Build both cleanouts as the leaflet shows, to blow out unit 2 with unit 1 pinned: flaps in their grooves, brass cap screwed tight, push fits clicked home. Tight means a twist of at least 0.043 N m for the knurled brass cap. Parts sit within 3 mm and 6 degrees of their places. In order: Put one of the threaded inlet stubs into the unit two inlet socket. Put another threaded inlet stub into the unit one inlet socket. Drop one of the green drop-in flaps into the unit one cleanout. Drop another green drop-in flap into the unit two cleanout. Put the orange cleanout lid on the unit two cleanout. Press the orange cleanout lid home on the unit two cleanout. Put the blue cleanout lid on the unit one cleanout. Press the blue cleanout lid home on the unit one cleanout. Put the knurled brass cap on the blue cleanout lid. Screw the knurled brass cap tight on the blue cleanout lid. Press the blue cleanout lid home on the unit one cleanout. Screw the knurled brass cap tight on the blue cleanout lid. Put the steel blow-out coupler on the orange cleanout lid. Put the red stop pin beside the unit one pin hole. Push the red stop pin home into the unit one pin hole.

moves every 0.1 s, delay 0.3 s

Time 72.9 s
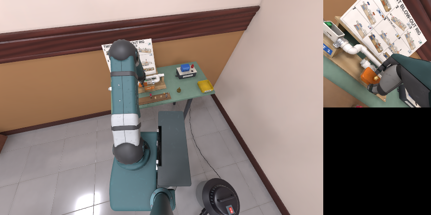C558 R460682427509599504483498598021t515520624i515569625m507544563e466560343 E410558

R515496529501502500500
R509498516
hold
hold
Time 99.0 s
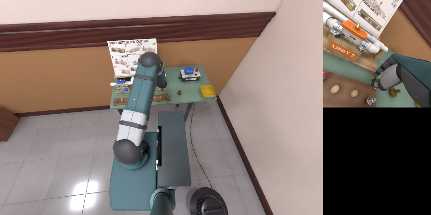C558 R500699425500600501522499598001t515534624i516556626m506544564e487573349 E410558

R443473509500490500500
R440480509500490501500
R438488510500489501500
R436494510499489500500
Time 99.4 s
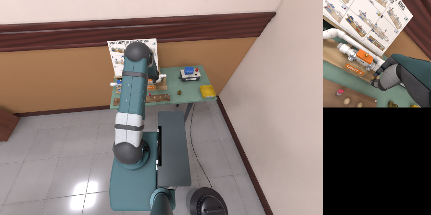C558 R482682428500600500510500600001t515534624i516556626m506545563e477561343 E410558

R436497511500489500500
R435498510500489500500
R436498510500490500500
R436500510500490501500
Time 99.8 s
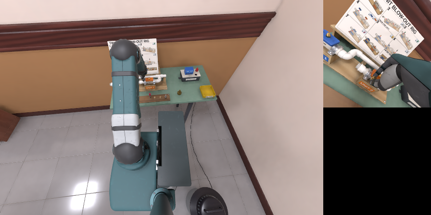C558 R457676432500600500494500600001t515534624i516556626m506545563e466560343 E410558

R435502510501490501500
R440505508501491500500
R449506507500492500500
R460507506500494500500
